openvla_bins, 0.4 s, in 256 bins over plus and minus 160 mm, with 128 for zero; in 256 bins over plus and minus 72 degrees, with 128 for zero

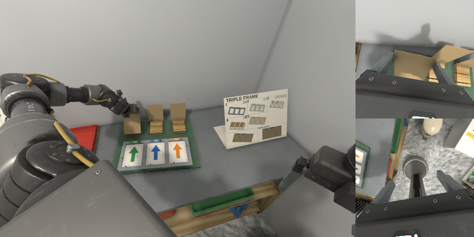R 274 169 297, 0 75 66, 74 44 -50, 110. L -279 -39 901, -3 11 99, 100 -6 4, 99. Head 42 41. Camera 731, 0 -75 -66

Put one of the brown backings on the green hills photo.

128 128 128 128 128 128 255 140 193 110 82 133 125 216 128 128
